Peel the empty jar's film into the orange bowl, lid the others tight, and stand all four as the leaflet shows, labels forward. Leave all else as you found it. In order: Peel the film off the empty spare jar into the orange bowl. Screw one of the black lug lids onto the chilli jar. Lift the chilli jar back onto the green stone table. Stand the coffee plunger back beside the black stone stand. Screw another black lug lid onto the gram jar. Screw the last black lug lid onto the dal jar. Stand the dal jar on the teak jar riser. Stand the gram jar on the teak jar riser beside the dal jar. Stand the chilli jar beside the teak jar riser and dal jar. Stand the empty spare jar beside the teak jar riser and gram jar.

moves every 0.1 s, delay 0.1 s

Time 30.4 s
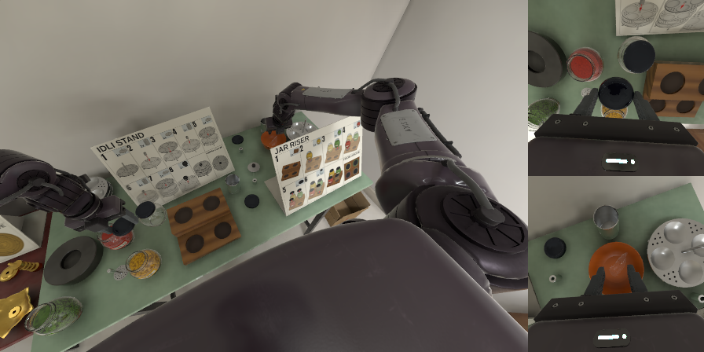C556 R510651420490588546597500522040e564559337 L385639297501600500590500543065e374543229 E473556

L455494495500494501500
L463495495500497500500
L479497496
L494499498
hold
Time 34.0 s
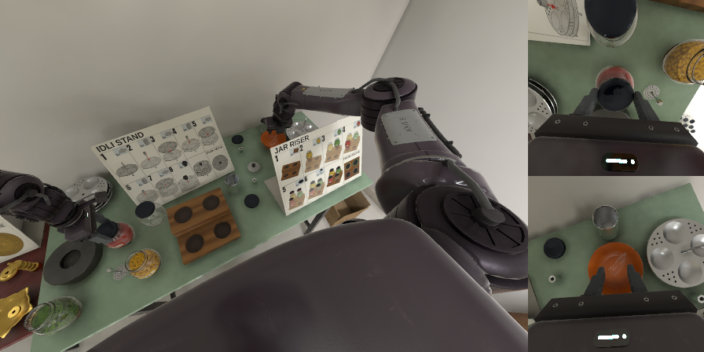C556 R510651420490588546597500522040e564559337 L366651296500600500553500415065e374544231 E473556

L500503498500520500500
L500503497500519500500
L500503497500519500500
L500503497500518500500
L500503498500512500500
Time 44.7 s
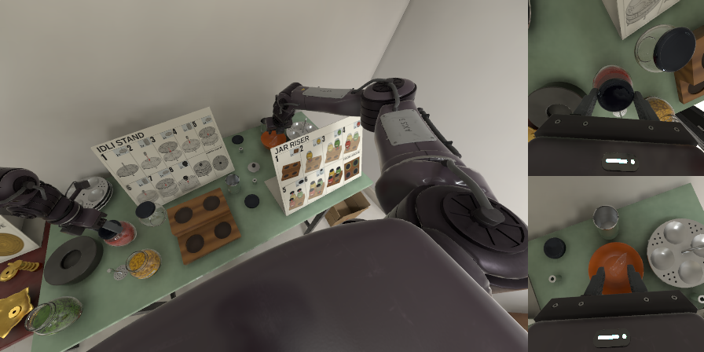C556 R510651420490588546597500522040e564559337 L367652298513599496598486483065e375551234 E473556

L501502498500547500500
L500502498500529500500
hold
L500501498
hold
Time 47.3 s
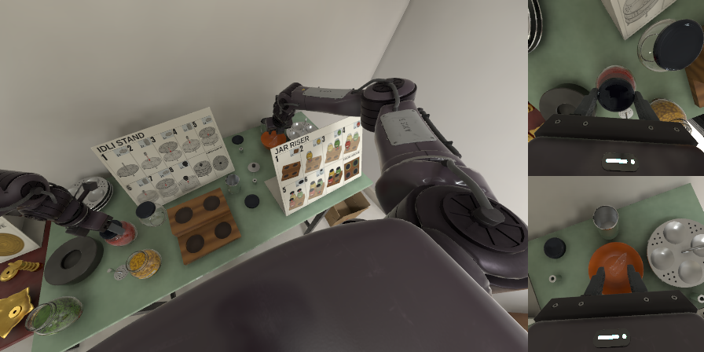C556 R510652420490588546597500522040e564559337 L368653298500600500599500486065e374550231 E473556

L500501499500551500500e504491511
L500501499500549500500
L500501498500530501500
L500501498500510501500
L500501498500502500500
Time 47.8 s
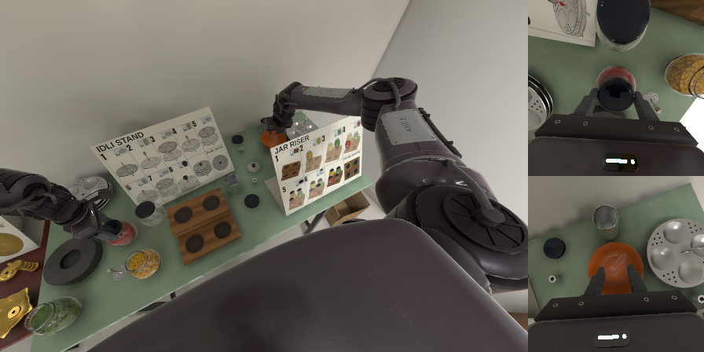C556 R510651420490588546597500522040e564559337 L368653298500600500561500421065e374545233 E473556

hold
hold
R497479497500497501500 L499488498500493500500
R493460493501495503540 L499476498500484500500
R484456482501492505540 L501472499501473501500
R474465472501489506540e515485496 L502475498500464500500
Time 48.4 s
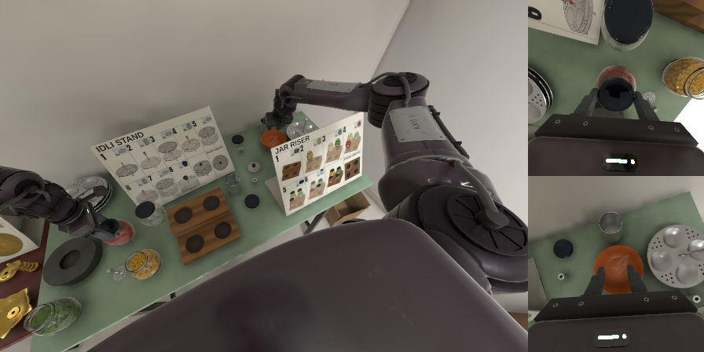C556 R509642418486588546597502526040e569555335 L368648297501600500569500428065e375543231 E473556

R466478466502488507540 L501478500500460500500
R461491463502488507540 L501480501500460500500
R459498461502488507540 L502482501500460500500
R459499461503488507530 L502481502500460500500
R460499460504488507500 L504481503500461500500e502493505
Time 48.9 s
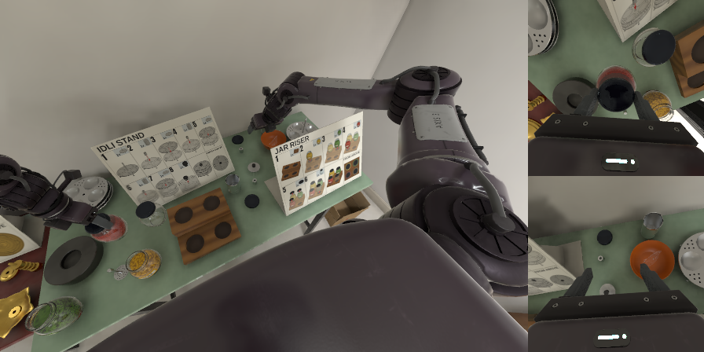C556 R490633400465583544587512547094e576552333 L368637298500600500600500494065e374543228 E473556

R460498460504489508500 L505481504500461500500e503489507
R461499460504489508500 L506481505500460500500e504486508
R461499460505489508500 L507483506500460500500e504489509
R460499460506489508500 L509484508500460500500e504492510
R460498460506489507500 L509485508500460500500e505491512
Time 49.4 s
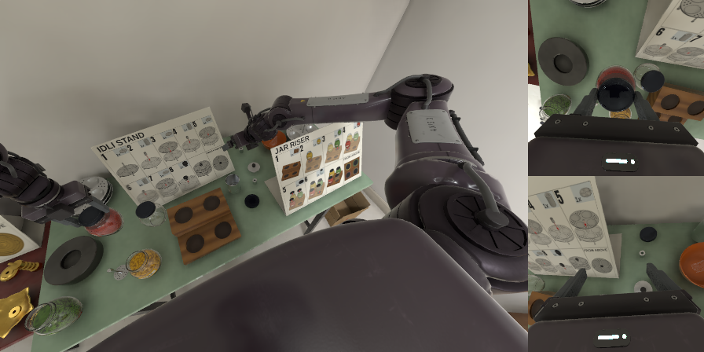C556 R467632378445573540573518566110e575556334 L370628301500600500575500566065e375538230 E473556

R461498461506490507500 L510487509500461500500e506490514
R461497460507490508500 L512489511500460500500e506492514
R461498460507491508500 L512491512500460500500e506496516
R461498460507491509500e474512505 L513492512500463500500e507494516
R462497461508491509500 L515497515500474500500e509495520
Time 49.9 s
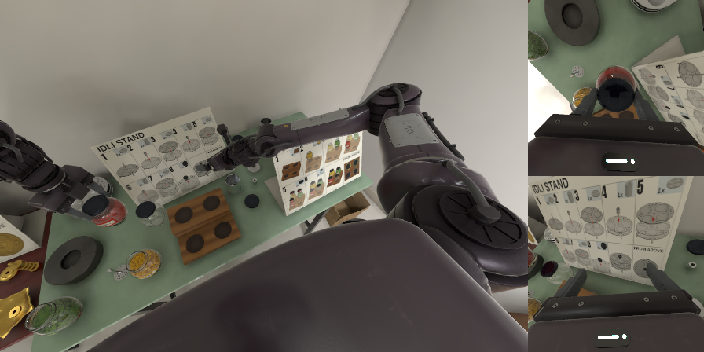C556 R447631359430561537558518580110e566562336 L375623306500600500516500599065e377534235 E473556

R462497460509492508500 L516500517500486500500e509499522
R462498460509492508500 L512501510500494500500e506501515
R461497460509493509500 L505499503
R462497460509493509500
R462496460510493509500
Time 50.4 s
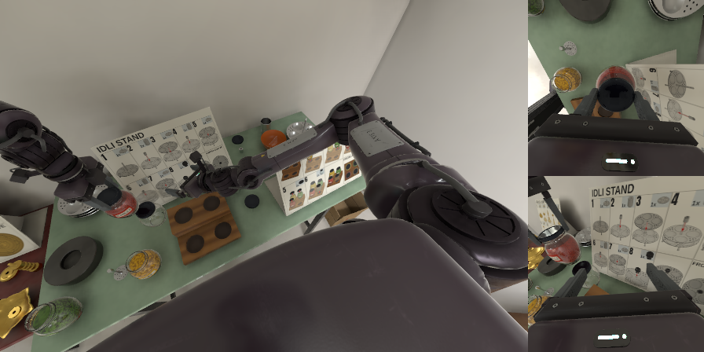C556 R422631334415541532540512591110e549570336 L382623313500600500481500598065e380532241 E473556

R462497460510494509500
R463497461509495508500e454516486
R467497465507496506500
R473498470505498505500
R486499482
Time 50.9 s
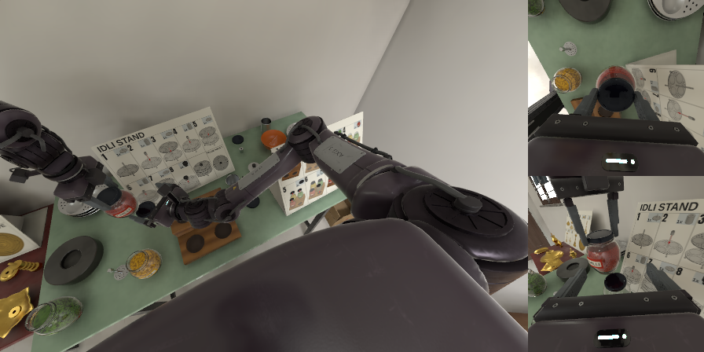C556 R403630315407524528530502595110e526579330 L382622314501600500481500598065e380532242 E473556

hold
L502497499500499501500
hold
R502499500500499500500 L502498500500500500500
R501499499
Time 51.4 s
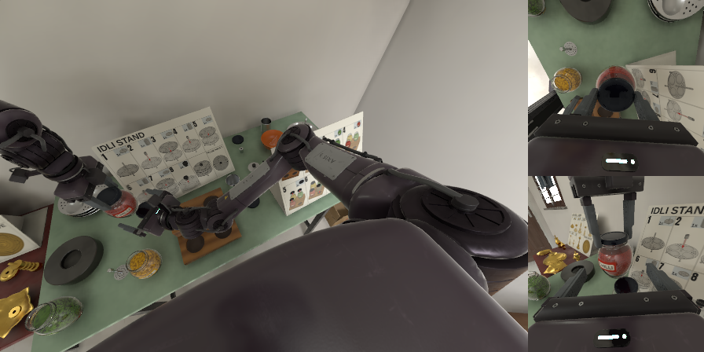C556 R397629309406521528529500596110e521582328 L382622314500600500480500598065e380532242 E473556

hold
R499499500
R489502504
R477505507
R469507509 L501498499
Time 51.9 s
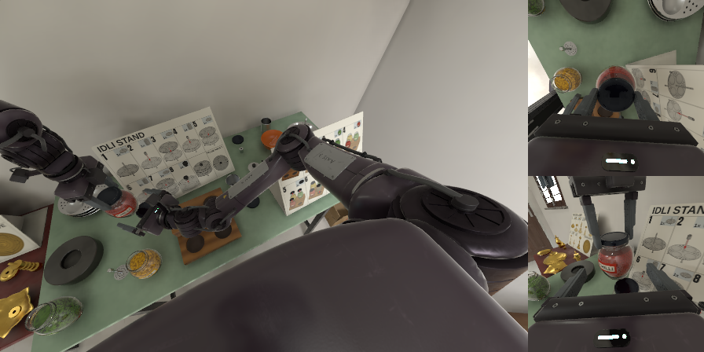C556 R395630310406521528528500596110e520582327 L382622314500600500481500598065e380532242 E473556

R467508510
R472506508
R480504506
R490501503
hold
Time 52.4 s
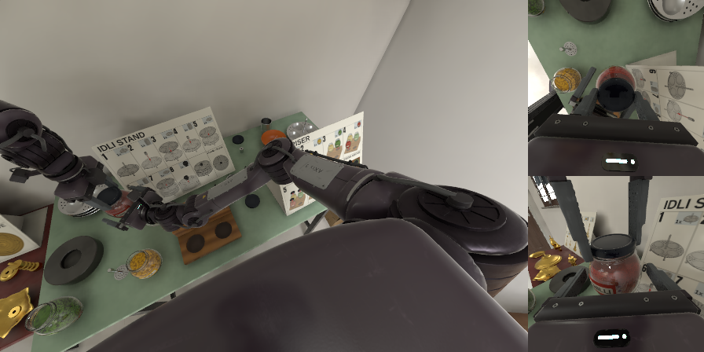C556 R378634315406521528528500596110e509585319 L382623314500600500481500598065e381532242 E473556

hold
R502499500500501500460
R501499500500500500460
R501499499500500500460
R502499500500500500460
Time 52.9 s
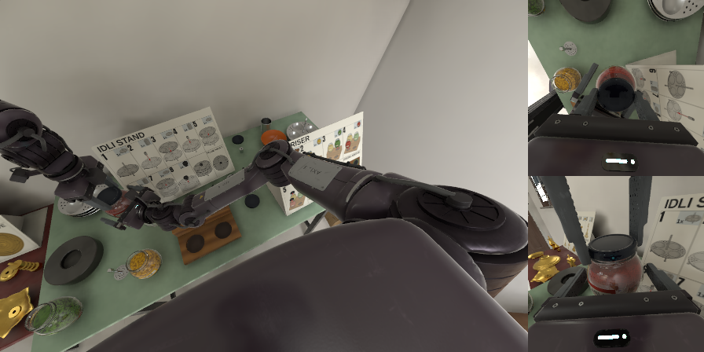C556 R377634315406521528528500596106e508585318 L382622314500600500481500598065e381532242 E473556

R502498499500500500460
R502498499500500500490
R502498499500500501490 L501498499500501500500
R502499499500500501490 L501498499500508501500
L501499499500516501500
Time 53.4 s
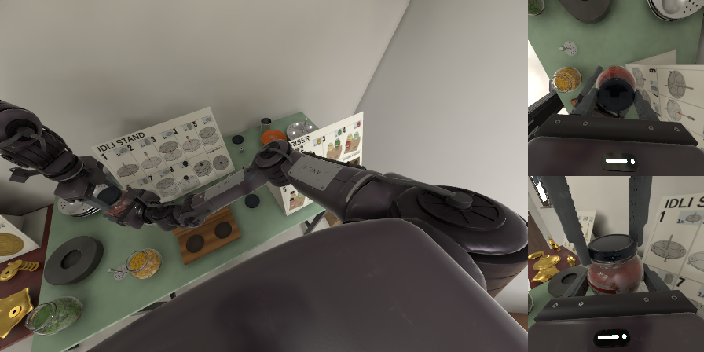C556 R377634315406521528529500596087e508586318 L382622314501600500481500598065e381532242 E473556

R502499499 L501499499500519500500
R502498499 L501498499500520500500
L501498499500520501500
L502498499500520501500
L502498499500521501500
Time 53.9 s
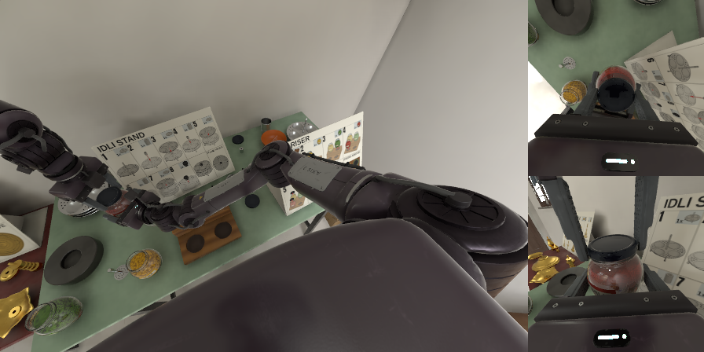C556 R377634315407521529530500595087e508586318 L382623314500600500513500599065e381531242 E473556

L502498499500521500500
L501498499500521500500
L502498499500520500500e504495505
L502498499500513501500
hold
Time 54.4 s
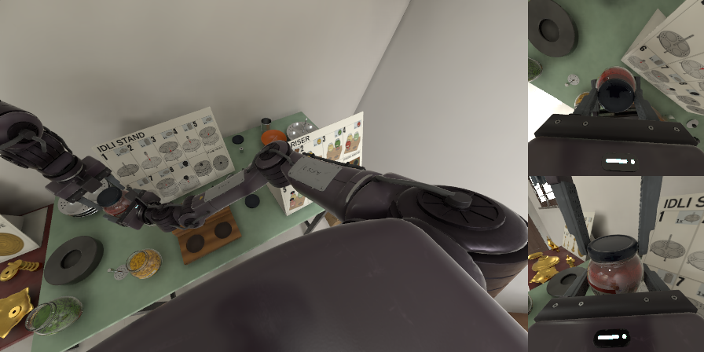C556 R378634315407521529530500596087e508586318 L382623314500600500548500588065e382529242 E473556

L502499499500501500500
hold
hold
L502498499
hold
R502497500
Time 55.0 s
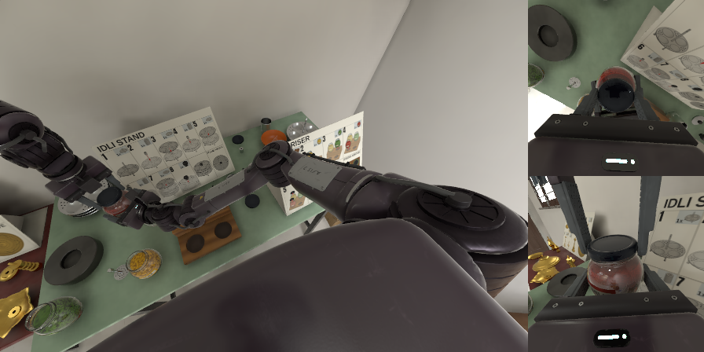C556 R378634315406521529530501596087e508586318 L382622314500600500551500586064e382529242 E473556

hold
hold
hold
R501498499 L502499499500510500500
L502499498500517500500
L501499498500514500500
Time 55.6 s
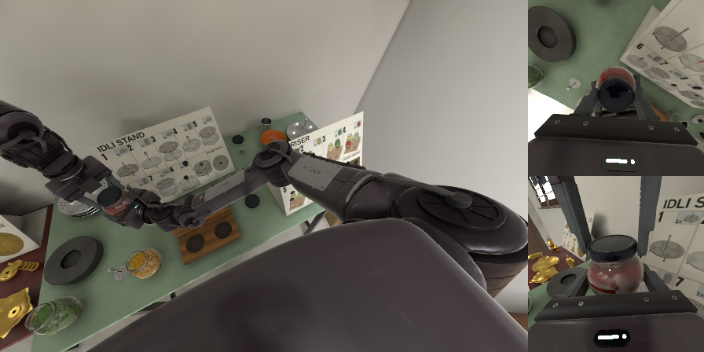C556 R378634315407521530530500595087e508586318 L382622314500600501554499584065e382529242 E473556

hold
hold
hold
L501499500500509501500
L501499500500516501500
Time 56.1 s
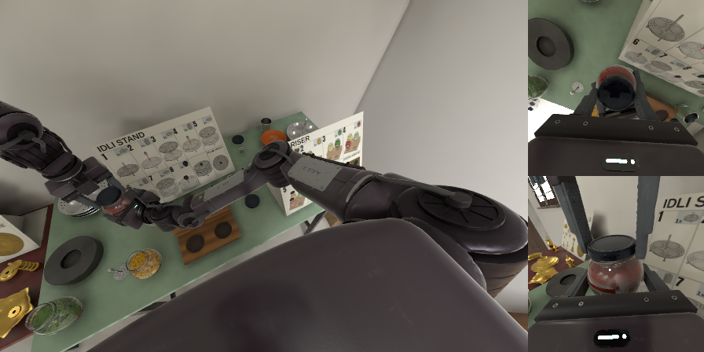C556 R377634315407521530530501595087e508586318 L382622313501600500563499578065e382528242 E473556

L502499500500512501500
hold
hold
hold
R501498499501499499523 L492499487500499500500
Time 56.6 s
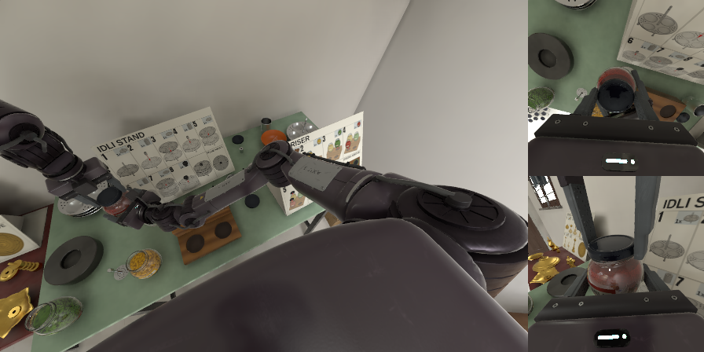C556 R378634315406520529530501595087e508586318 L382622314500600501573500568064e382527243 E473556

R503497499 L483499476500496500500
R517495499500500500500 L476504469499491501500
R534493502 L474512466497485503500e493505485
R546488504 L478523469496483503500e493512489
R548483499 L486530477496485502460e493521495
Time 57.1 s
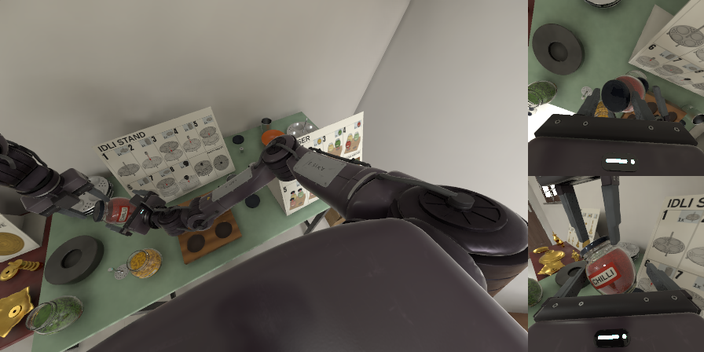C556 R386634310406523526526498596110e513585322 L372624305501600505561495579056e378529232 E473556

R535490494 L493529486496489502460
R516497496 L497514495498494502460
L499503498499499501460
L500499499500500500462
L502498499500500500500
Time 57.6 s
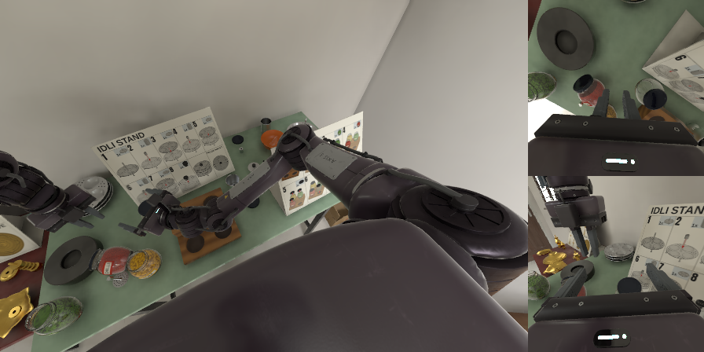C556 R397630309406521528529500596110e521582328 L369634299499600501550500587017e376536230 E473556

hold
L501499500
hold
hold
L502499499
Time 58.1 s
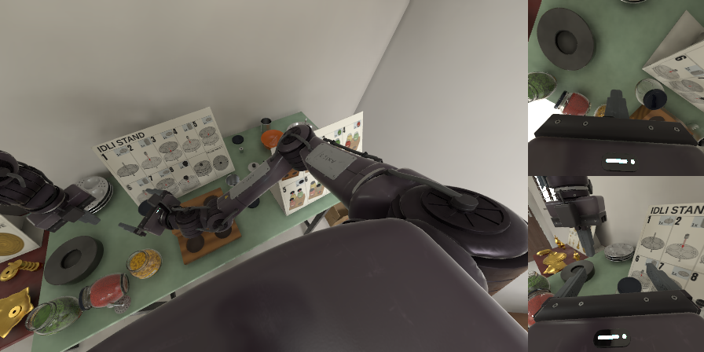C556 R397630309406521528529500596110e521582328 L368634299499600501550500587000e375536230 E473556

hold
hold
hold
hold
hold
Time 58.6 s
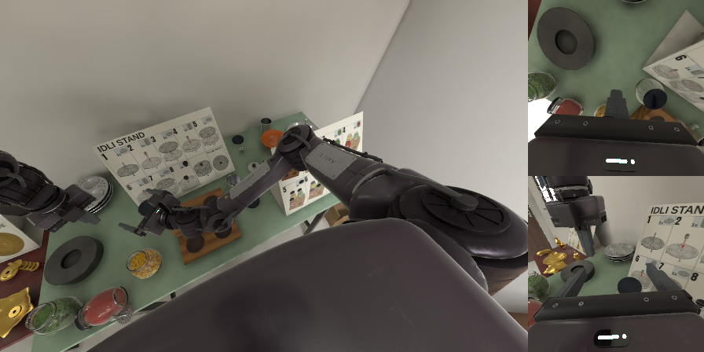C556 R397630309406521528529500596110e521582328 L369634299499600501550500587000e375536230 E473556

hold
hold
hold
hold
hold
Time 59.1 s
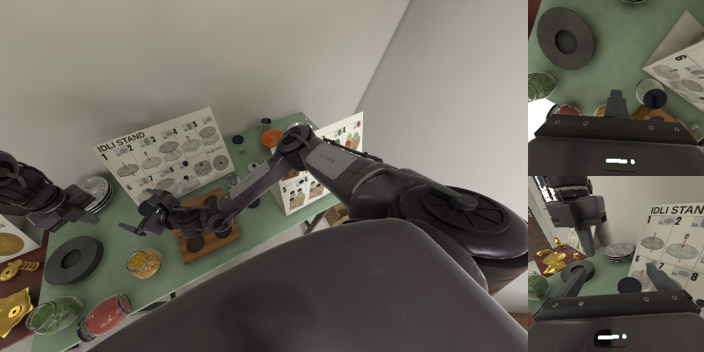C556 R397630309406521528529500596110e521582328 L369634299499600501550500587000e376536230 E473556

hold
hold
hold
hold
hold
